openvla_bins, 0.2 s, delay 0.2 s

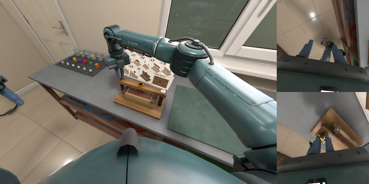R -102 -89 526, 0 69 72, 87 -35 34, 14. L -452 48 314, 1 70 72, 87 -36 34, 60. Base. Camera 477, 0 -69 -72

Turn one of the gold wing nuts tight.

128 128 128 128 128 128 63 128 128 128 128 128 128 138 128 128 128
